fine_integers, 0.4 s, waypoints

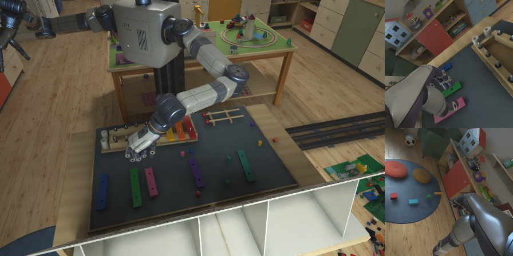R 536 -321 251, 0 0 -100, 100 0 0, 96, tips 15 -12 123, 21 106 124, 4 106 125, -13 107 122, -28 104 102. L 588 351 89, 0 -1 -100, -68 73 0, 33, tips 15 -23 125, 23 -71 126, 7 -71 126, -10 -41 65, -21 -39 60. Base. Camera 1007 771 720, -66 -36 -66, -48 88 0
53581,-32116,25130,22202,22213,-18,9600,1495,-1202,12307,2111,10564,12424,395,10632,12533,-1254,10667,12163,-2815,10435,10223,58815,35096,8857,11504,-29181,104,3319,1531,-2252,12463,2337,-7066,12554,671,-7075,12567,-1023,-4084,6528,-2122,-3885,5958,0,0,0

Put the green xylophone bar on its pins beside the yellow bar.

53562,-32138,25148,22210,22212,-3,9600,1492,-1200,12307,2112,10562,12425,393,10631,12533,-1256,10666,12164,-2816,10434,10224,66294,36392,4473,11611,-29148,27,3352,1491,-2202,12478,2334,-7072,12552,667,-7026,12563,-1026,-4077,6515,-2144,-3894,5904,-15,2,-3
